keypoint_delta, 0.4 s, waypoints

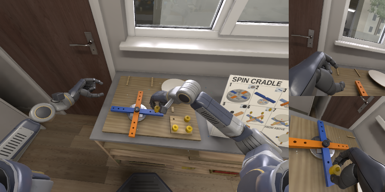R 69 512 345, 1 100 0, -70 1 71, 22, tips 15 27 124, 23 65 125, 7 64 125, -10 43 56, -22 42 51. L -215 406 391, 77 53 36, 18 36 -92, 27, tips 15 -18 124, 15 -76 126, 6 -44 74, -10 -40 66, -22 -40 59. Base. Head 0 50. Camera 605, 0 76 65, 100 0 0

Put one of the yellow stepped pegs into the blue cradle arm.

R498502500490500510510500490t502523493i498488496m500490496r500500500l501499501 L500500500501497502503501494t500500500i500499500m500500500r500500500l500500500 B500499500 E501500
